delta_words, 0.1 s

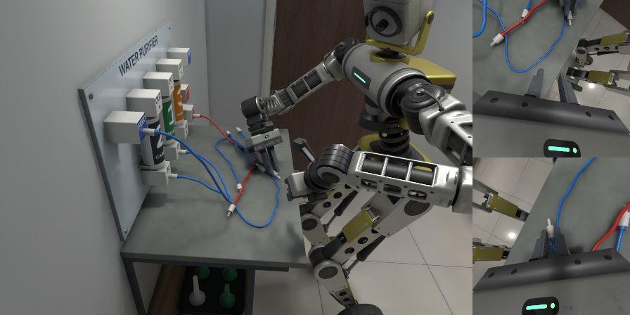R 124 594 823, 33 80 -50, -83 0 -55, 13. L 160 520 613, -16 83 53, 96 0 29, 30. Base. Camera 616, 1 55 83, 100 -1 0

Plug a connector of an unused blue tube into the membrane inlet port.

R right 2 down 2 away 1 open 10 L right 0 B500500500
